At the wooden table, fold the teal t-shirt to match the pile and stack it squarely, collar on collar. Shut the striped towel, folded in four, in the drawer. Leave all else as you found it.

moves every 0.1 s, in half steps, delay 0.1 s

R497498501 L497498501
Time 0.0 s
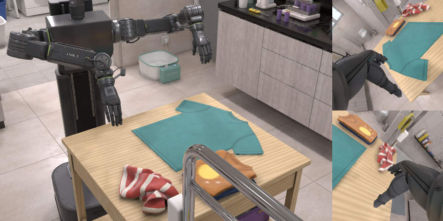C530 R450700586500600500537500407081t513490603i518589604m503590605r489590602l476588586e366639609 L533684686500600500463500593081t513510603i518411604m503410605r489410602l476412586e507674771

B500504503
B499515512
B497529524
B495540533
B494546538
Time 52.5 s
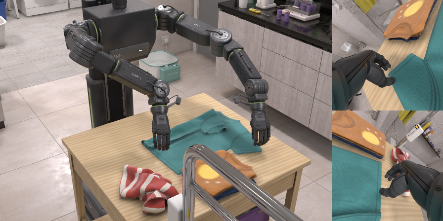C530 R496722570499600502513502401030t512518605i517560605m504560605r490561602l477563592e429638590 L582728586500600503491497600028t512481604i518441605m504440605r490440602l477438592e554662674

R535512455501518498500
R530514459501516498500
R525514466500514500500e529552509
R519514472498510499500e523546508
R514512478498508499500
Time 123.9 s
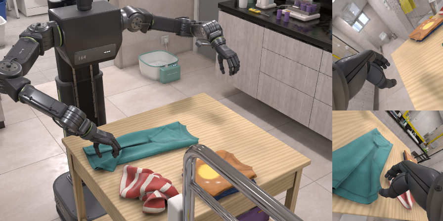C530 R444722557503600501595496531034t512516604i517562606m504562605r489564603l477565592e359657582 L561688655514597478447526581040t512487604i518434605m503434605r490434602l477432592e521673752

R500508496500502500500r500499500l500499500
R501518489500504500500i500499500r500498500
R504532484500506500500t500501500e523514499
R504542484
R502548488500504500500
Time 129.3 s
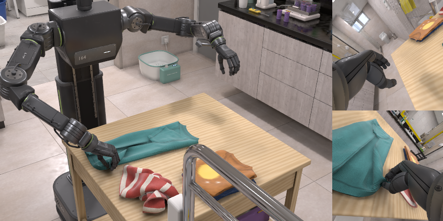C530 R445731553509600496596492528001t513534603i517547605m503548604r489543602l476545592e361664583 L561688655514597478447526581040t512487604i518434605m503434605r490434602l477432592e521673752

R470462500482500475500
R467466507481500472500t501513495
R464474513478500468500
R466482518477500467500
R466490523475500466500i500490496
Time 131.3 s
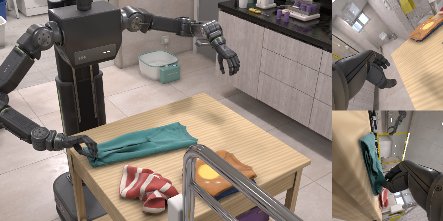C530 R429729565570553452572448546000t513535603i517548606m503548605r489542602l476544592e326698617 L561688655514597478447526581040t512487604i518434605m503434605r490434602l477432592e521672752

R496502503499500497500
hold
Ri500488495
hold
hold
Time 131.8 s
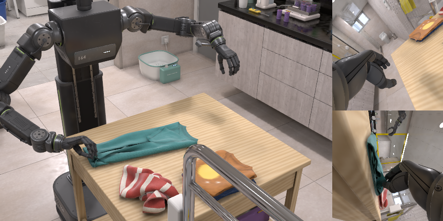C530 R429730565571551451571447546000t513535603i518548606m503548605r489541602l477543592e326699619 L561688655514597478447526581040t512487604i518434605m503434605r490434602l477432592e521672752

hold
R498498499e503506504
R498496499t501509497i499491497m501497499r500502501l499502500e503508506
Rt500498500i499500499m501503500r500509501l499507500e503508506
R497496501t499491501i499505499m500506500r500513501l499510500
Rt499489501i500506499m500506500r500510500l500508500
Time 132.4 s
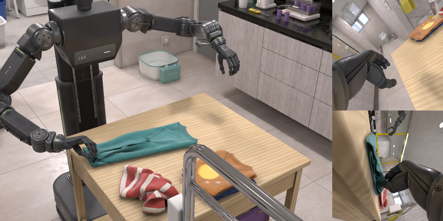C530 R429730565571551451571447546003t513534603i518549606m504549605r489547603l476547592e326700620 L561688655514597478447526581040t512487604i518434605m503434605r490434602l477432592e521672752

Rt499490501i500506500l500507500
Rt500496500i500503500
Rt500497500i500502500m500502500r500503500l501505500
R499496502i500502500m500503500e504506505
Rt500497500i500503500m500503500r500504500l500504500e505508507
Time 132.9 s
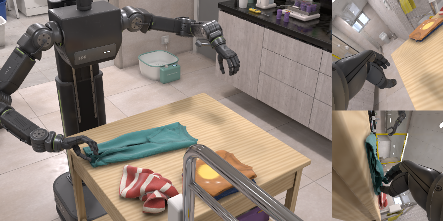C530 R429730565571551451571447546019t513523604i518555605m503555605r489555603l477557592e326701620 L561688655514597478447526581040t512487604i518434605m503434605r490434602l477432592e521672752

R499496502t500497500i500504500m500504500r500504500l500504500
Re505510507
hold
R497498501t500498500i500502500m500502500r500502500l500502500
R497496501
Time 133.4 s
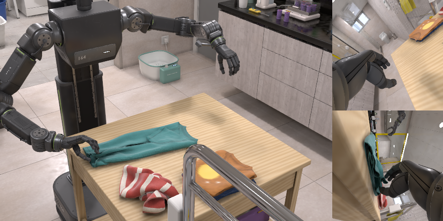C530 R429729565571551451571447546027t512520604i518559605m503560605r489560603l477561592e327702621 L561688655514597478447526581040t512487604i518434605m503434605r490434602l477432592e521672752

R497494501
R496490498503498504500
R496486495504496509500
R495480493510494516500
R491474491512494520500
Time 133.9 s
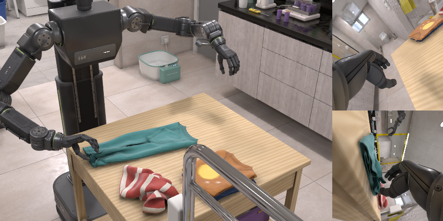C530 R429728565570554453572448546030t512519604i518561605m503561605r489561603l477563592e326701620 L561688655514597478447526581040t512487604i518434605m503434605r490434602l477432592e521672752

R491470491516492526500
R490468488518492530500
R493468487521492534500
R493468487523492534500
R497470489525494538500
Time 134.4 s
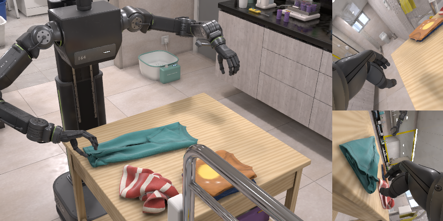C530 R427723563560571464578457545030t512519604i518561605m503561605r489561603l477563592e324687608 L561688655515597478447526581040t512487604i518434605m503434605r490434602l477432592e521672752

R498472490527494539500
R499474488527496539500
R501478489527498539500
R501480489525500538500
R503482490524502535500e542476463
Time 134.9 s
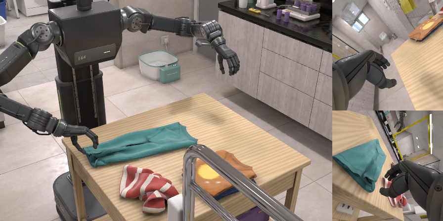C530 R427719561540589480586471541030t512519604i518561605m503561605r489561603l477563592e328677599 L561688655515597478447526581040t512487604i518434605m503434605r490434602l477432592e521672752

R505486491523502533500
R505488494521504529500
R503492495518502525500
R503494495515502519500
R502496496510502512500
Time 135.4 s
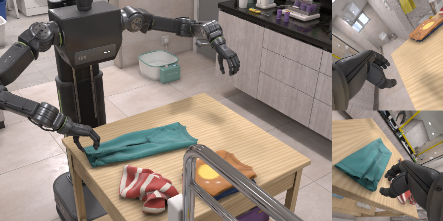C530 R427717560520598494592484537030t512519604i518561605m503561605r489561603l477563592e336673593 L561688655514597478447526581040t512487604i518434605m503434605r490434602l477432592e521673752

hold
hold
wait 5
R498500504
hold
hold
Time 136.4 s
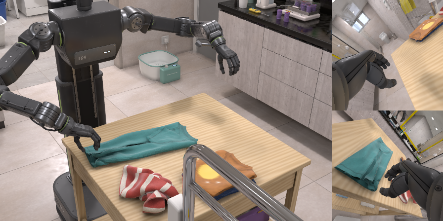C530 R428717560516599497592486536030t512519604i518561605m503561605r489561603l477563592e339673591 L561688655514597478447526581040t512487604i518434605m503434605r490434602l477432592e521673752

hold
R501498503499506502500
R501498503498514504500i500501500r500499500
R503498504500520504500i500499500m500499500
R502498505499526506500l500499500
R503498506501528507500t501504500
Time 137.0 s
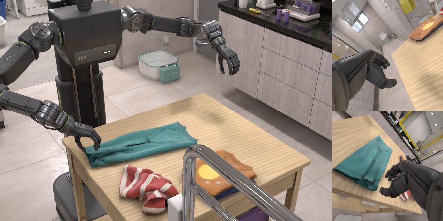C530 R428717560514599496595488530030t512519604i518561605m503561605r489561603l477563592e338672592 L561688655514597478447526581040t512487604i518434605m503434605r490434602l477432592e521673752

R504498509501532507500t500500501
R505498507501534507500t500503500i500499500m500498500
R505498507500538509500t500499500m500499500r500499500
R505500507502540510500
R505500507502542510500l500499500
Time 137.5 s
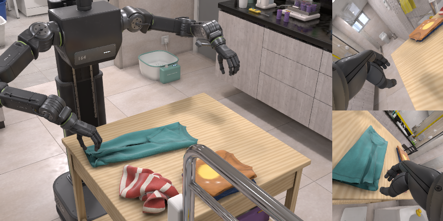C530 R429717561507600494599493509026t513521604i518559605m503559605r489560603l477562592e336671592 L561688655514597478447526581040t512487604i518434605m503434605r490434602l477432592e521673752

R505500507503544508500
R505500507504544509500i500501500
R505500507504546509500t500505499i500499500m500498499
R507500508506548510500t500501500m500499500r500499500l500499500
R507500508506548510500t500504500m500499500
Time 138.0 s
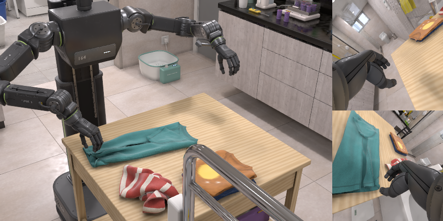C530 R430717562499600495598500479026t513520604i518559605m503559605r489560603l477561592e337670591 L561688655514597478447526581040t512487604i518434605m503434605r490434602l477432592e521673752

R505500507506548510500t500499500
R505502507507546508500t500502500i500499500m500499500e523502492
R503502506507546508500t500498500m500500501r500499500
R503504506507544508500m500501500
R505504507507542508500t500499501m500500499l500499500
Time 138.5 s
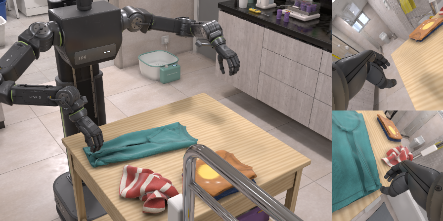C530 R431718564492600502585508449022t513523604i518558605m503557605r489558603l477560592e341671590 L561688655514597478447526581040t512487604i518434605m503434605r490434602l477432592e521672752

R503504506506542505500m500500499
R503504506506540505500m500499500e525500491
R502504505507536504500e522490489
R502504505507532504500e523484487
R502506505507530504500
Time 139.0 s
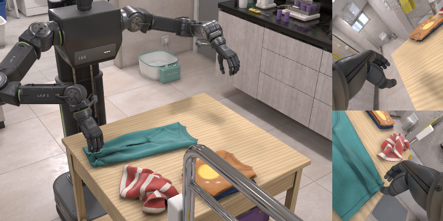C530 R432719565489599510567515427023t513521605i518557605m503557605r489558602l477559592e345672588 L561688655514597478447526581040t512487604i518434605m503434605r490434602l477432592e521673752

R500506504505526503500i500499500e516486490
R500506504505522503500
R500506504504520502500e514484491
R500506504504516502500
R498508504502512501500
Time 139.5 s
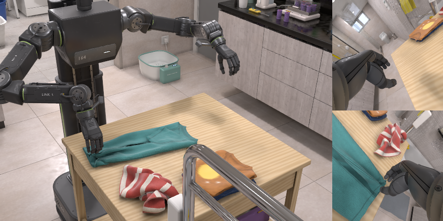C530 R432720566489598516553519417023t513521605i518557605m503557605r489558602l477559592e349669587 L561688655514597478447526581040t512487604i518434605m503434605r490434602l477432592e521673752

R498506504503508499500e505490496
R496508503
R496508503e505486496
R496510503500502500500e505486496
R496510503
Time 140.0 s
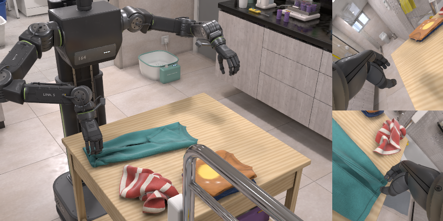C530 R432722567490598518548521415023t513521605i518556605m503557605r489558602l477559592e349668586 L561688655514597478447526581040t512487604i518434605m503434605r490434602l477432592e521673752

R497512501
R497514501
R496516503
R498516504
R498516504
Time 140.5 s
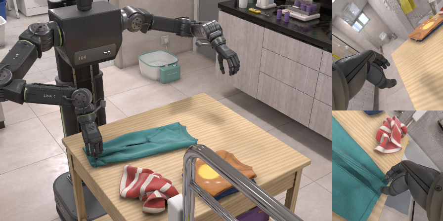C530 R432725567490598518547521414023t513521605i518556605m503557605r489558602l477559592e350667586 L561688655514597478447526581040t512487604i518434605m503434605r490434602l477432592e521673752

R499514502
R497514501
R497512501
R497512501
R497510501
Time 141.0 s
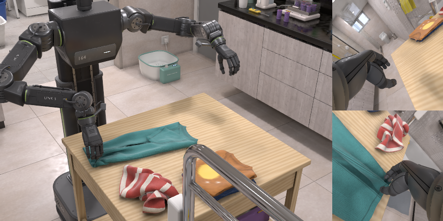C530 R432728567490598518548521414023t513521605i518556605m503557605r489558602l477559592e350668586 L561688655514597478447526581040t512487604i518434605m503434605r490434602l477432592e521673752

R497508501
hold
hold
hold
hold
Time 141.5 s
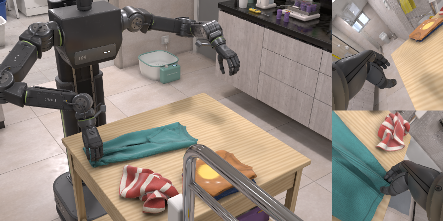C530 R432729567490598518547521414023t513521605i518556605m503557605r489558602l477559592e350669586 L561688655514597478447526581040t512487604i518434605m503434605r490434602l477432592e521673752

Rt500505499i500496500m500496500r500495500l500495500
R500500500t500507499r500494500
R501500498m500495500r500494500l500495500
Rt500504500i500496500m500495500r500494500l500495500
Rt500503500m500495500r500494500l500495500
R498498499t500503500i500496500m500495500r500494500l501495500
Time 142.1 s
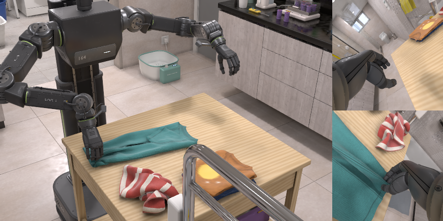C530 R432730567490598518547521414010t513528604i518551605m503550605r489550603l476552592e350669586 L561688655514597478447526581040t512487604i518434605m503434605r490434602l477432592e521673752

Rt500504500i500496500m500495500r500494499l501495500
Rt500504500i500496500m500495500r500494499l500495500
Rt500504500i500496500m500495500r500494500l500495500
Rt500504500i500496500m500495500r500495500l500495500
Rt500504500i500495500m500495500l500495500
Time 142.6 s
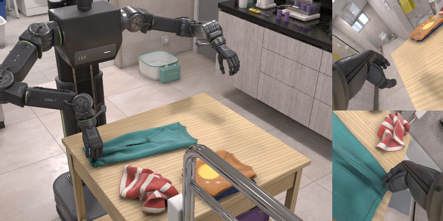C530 R432729567490598518547521414000t513533605i518546605m503543606r489540602l477544592e350669586 L561688655514597478447526581040t512487604i518434605m503434605r490434602l477432592e521673752

Rt500506500i500495500m500495500
Rt500507499i500493498
Rt500508498i500495498m500496498
Rt501515495i499492497m501494497
Rt502522492i498489496m501493496
Rt502525490i498488495m501492495
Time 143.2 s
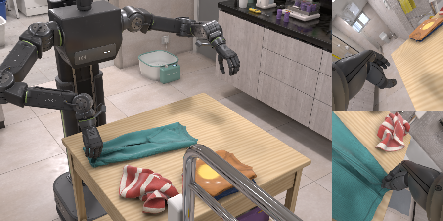C530 R432729567490598518547521414000t513532606i518543606m503540607r489538602l476540592e350669586 L561688655514597478447526581040t512487604i518434605m503434605r490434602l477432592e521673752

hold
hold
Rm502493496
hold
hold
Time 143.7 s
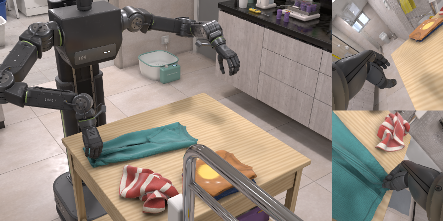C530 R432730567490598518547521414000t511534606i516544606m502540606r489538602l476540592e350669586 L561688655514597478447526581040t512487604i518434605m503434605r490434602l477432592e521673752

hold
hold
hold
hold
hold
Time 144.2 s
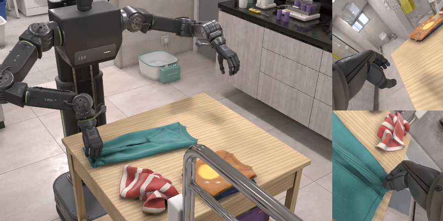C530 R432729567490598518547521414000t511534606i516544606m502540606r489538602l476540592e350669586 L561688655514597478447526581040t512487604i518434605m503434605r490434602l477432592e521673752

hold
hold
hold
hold
hold
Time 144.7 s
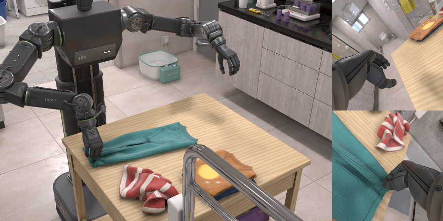C530 R432729567490598518547521414000t511534606i516544606m502540606r489538602l476540592e350669586 L561688655514597478447526581040t512487604i518434605m503434605r490434602l477432592e521673752

hold
hold
hold
hold
hold
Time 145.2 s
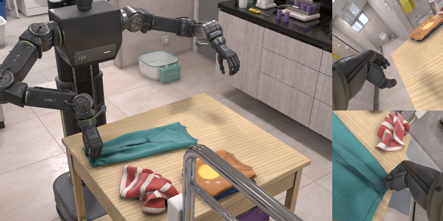C530 R432729567490598518547521414000t511534606i516544606m502540606r489538602l476540592e350669586 L561688655514597478447526581040t512487604i518434605m503434605r490434602l477432592e521673752

hold
hold
hold
hold
hold
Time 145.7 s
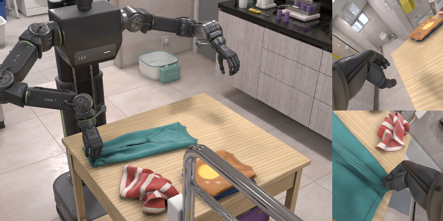C530 R432729567490598518547521414000t511534606i516544606m502540606r489538602l476540592e350669586 L561688655514597478447526581040t512487604i518434605m503434605r490434602l477432592e521673752

hold
hold
hold
hold
hold
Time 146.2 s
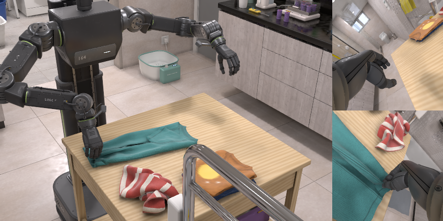C530 R432729567490598518547521414000t511534606i516544606m502540606r489538602l476540592e350669586 L561688655514597478447526581040t512487604i518434605m503434605r490434602l477432592e521673752

hold
hold
hold
hold
hold
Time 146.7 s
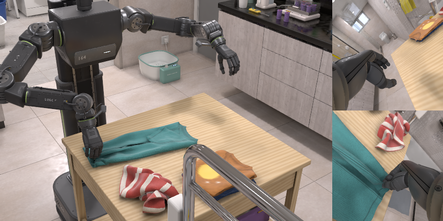C530 R432729567490598518547521414000t511534606i516544606m502540606r489538602l476540592e350669586 L561688655514597478447526581040t512487604i518434605m503434605r490434602l477432592e521673752

hold
hold
hold
hold
hold
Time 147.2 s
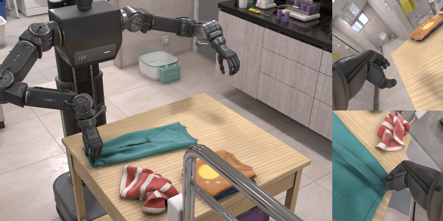C530 R432729567490598518547521414000t511534606i516544606m502540606r489538602l476540592e350669586 L561688655514597478447526581040t512487604i518434605m503434605r490434602l477432592e521673752

hold
hold
hold
hold
hold
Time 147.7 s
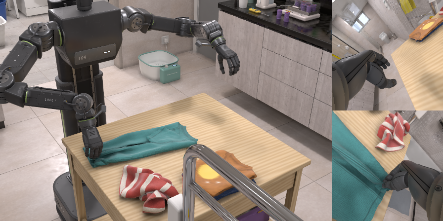C530 R432729567490598518547521414000t511534606i515544606m502540606r489538602l476540592e350669586 L561688655514597478447526581040t512487604i518434605m503434605r490434602l477432592e521673752

hold
hold
hold
hold
hold
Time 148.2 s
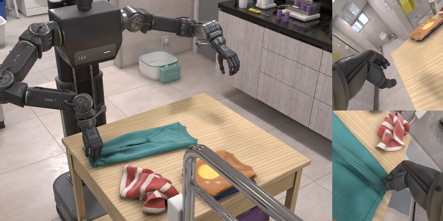C530 R432729567490598518547521414000t511534606i516544606m502540606r489538602l476540592e350669586 L561688655514597478447526581040t512487604i518434605m503434605r490434602l477432592e521673752

hold
hold
hold
hold
hold
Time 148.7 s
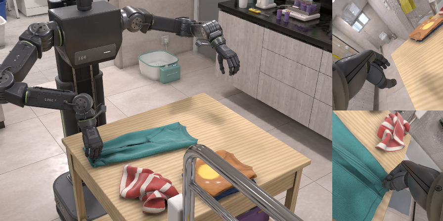C530 R432729567490598518547521414000t511534606i515544606m502540606r489538602l476540592e350669586 L561688655514597478447526581040t512487604i518434605m503434605r490434602l477432592e521673752

hold
hold
hold
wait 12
R498494499
R498488499496500498500
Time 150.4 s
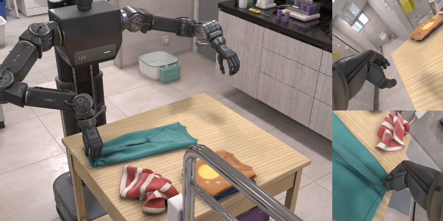C530 R432729567490598518547521414000t511534606i515544606m502540606r489538602l476540592e350669586 L561688655514597478447526581040t512487604i518434605m503434605r490434602l477432592e521673752

R500482496495502497500
R498480495495502497500
R500476491493504496500
R501474489493504496500
R503474486491504495500
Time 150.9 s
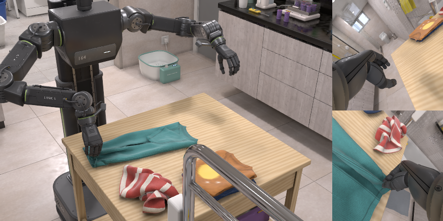C530 R433726566492598515547517413000t511534606i515544606m502540606r489538602l476540592e350668586 L561688655514597478447526581040t512487604i518434605m503434605r490434602l477432592e521673752

R504474484489504494500
R505476482489504494500
R507478479489504494500
R509480475488504493500
R511480470488504493500
